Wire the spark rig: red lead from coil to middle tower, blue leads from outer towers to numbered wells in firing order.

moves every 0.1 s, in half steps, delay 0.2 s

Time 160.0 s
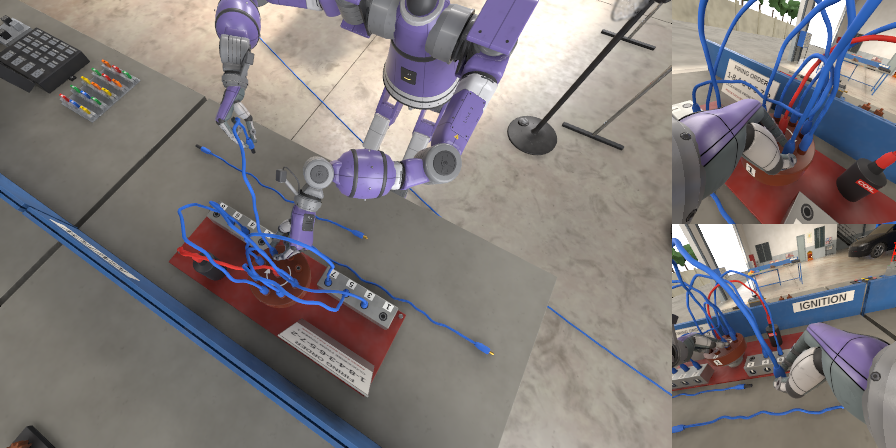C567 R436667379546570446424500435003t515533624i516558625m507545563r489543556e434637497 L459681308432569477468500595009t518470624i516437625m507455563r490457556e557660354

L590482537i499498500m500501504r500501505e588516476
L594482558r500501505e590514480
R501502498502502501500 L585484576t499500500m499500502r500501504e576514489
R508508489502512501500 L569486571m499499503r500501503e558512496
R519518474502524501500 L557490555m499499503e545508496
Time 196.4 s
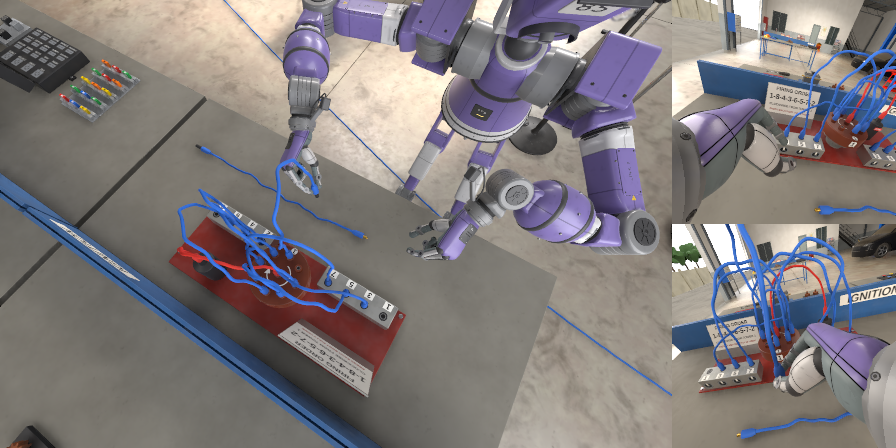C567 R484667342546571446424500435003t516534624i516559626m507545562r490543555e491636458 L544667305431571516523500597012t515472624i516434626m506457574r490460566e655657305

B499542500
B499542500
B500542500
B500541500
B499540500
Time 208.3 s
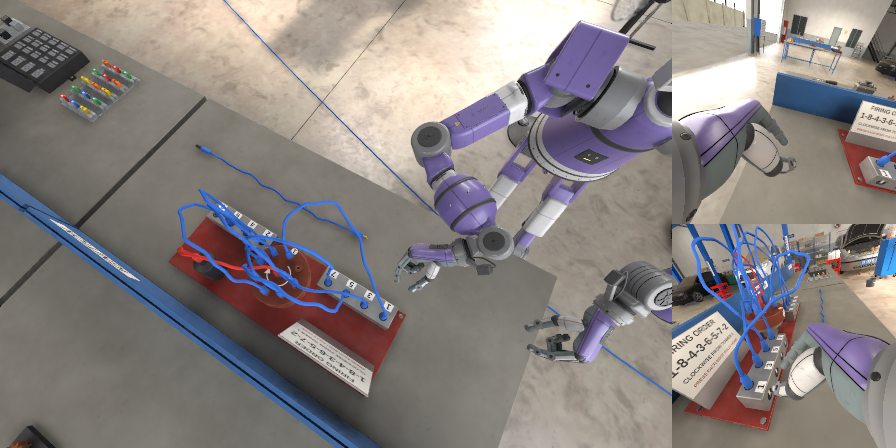C567 R540687292458571444417496556013t515527624i515566625m506544574r490540566e555661375 L602676256433574508512501599012t515472624i516434626m506457574r490460566e710660270

R488520516562456511500 L568534476485510446500e516462489
R491520516560456510500 L567534477485510446500e509470492
R491518516559456511500 L565532476485510446500
R491520516559456511500 L565534476485510446500
R491522516559456511500 L565536476485508446500
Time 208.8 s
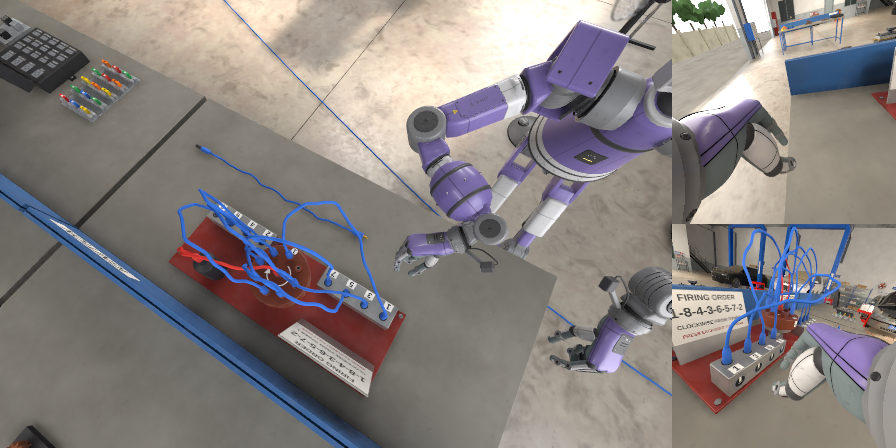C567 R539692299466590472406469514013t515527624i515566625m506544574r490540566e551655379 L619684250471596500522507597012t515472624i516434626m506457574r490460566e714651267

R491522516559456511500 L565534476485508446500
R492524517560456513500 L567538477485510446500
R494522515560456513500e494478501 L567538477485510446500e498488499
R494524515559458511500e496478499 L567538477485510446500e497488498
R492524517560458513500 L567538477485508446500
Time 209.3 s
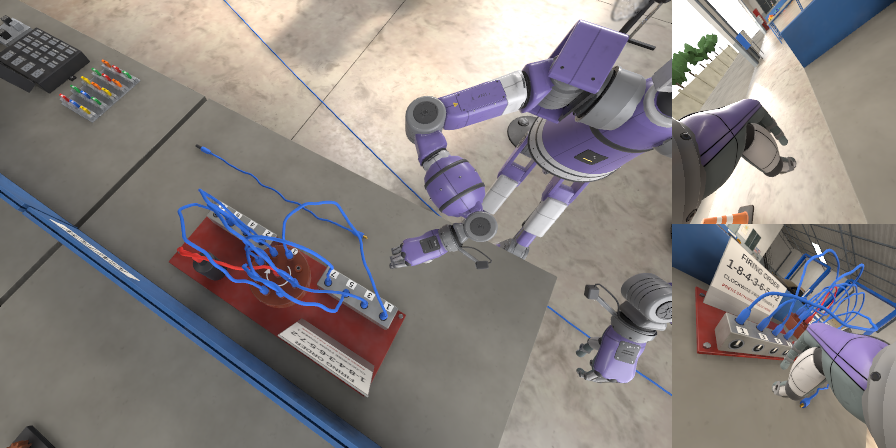C567 R536698304461592507415466460013t515527624i515566625m506544574r490540566e550650381 L638694243517598487534507594012t515472624i516434626m506457574r490460566e714648267

R494526518562456511500 L567540477485508446500
R494524518560456510500 L567542477485510446500
R494524518556458509500 L563540479487510450500
R497516510534474508500 L540524487493506470500
R499508504515488504500 L516510495
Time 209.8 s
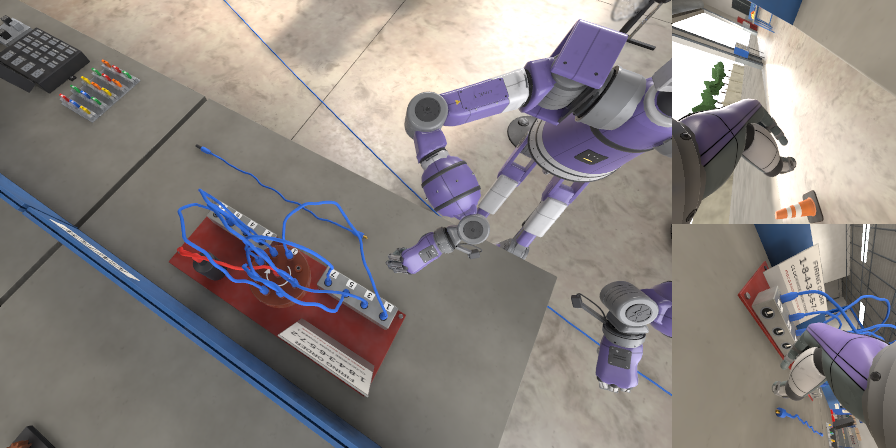C567 R534704309445576534440492420013t515527624i515566625m506544574r490540566e549647381 L657703236557577471544502590012t515472624i516434626m506457574r490460566e713648267

L503500500498500499500
L499500502
hold
hold
L500500500 B500499500
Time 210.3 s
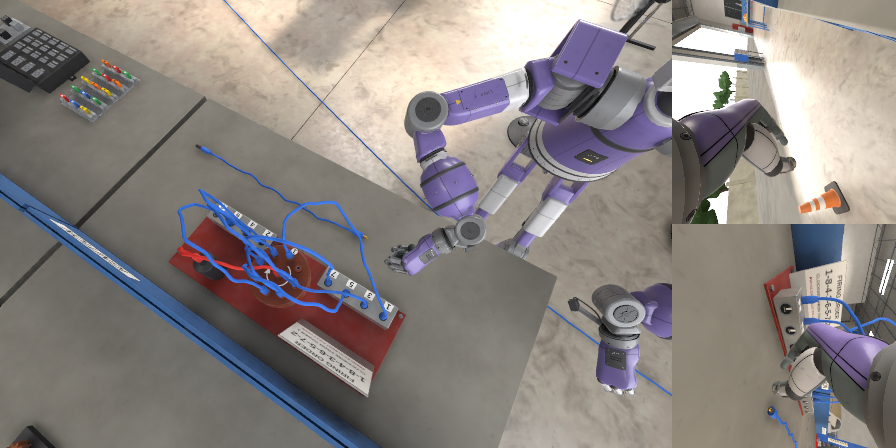C567 R534705311440571537448500415013t515527624i515566625m506544574r490540566e549647381 L660705235563571468545500589012t515472624i516434626m506457574r490460566e713649267

B500497500
B500495500
R499500502 B500493500
B500491500
B500489500
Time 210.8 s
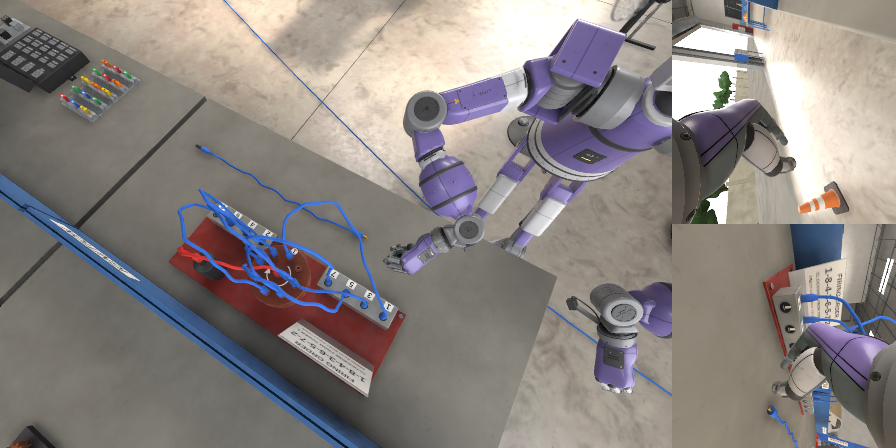C567 R532705312440571537448500415013t515527624i515566625m506544574r490540566e548647382 L659705236563571468545500589012t515472624i516434626m506457574r490460566e712649268

B499487500
B499485500
B499482500
B500480500
B500479500
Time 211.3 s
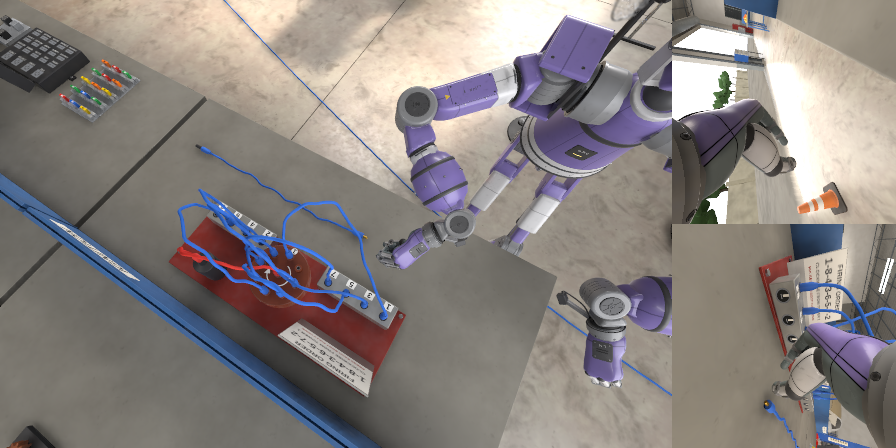C567 R527705315440571537448500415013t515527624i515566625m506544574r490540566e542647386 L653705240563571468545500589012t515472624i516434626m506457574r490460566e706649272

B500477500
B499475500
B499474500
B499472500
B500471500
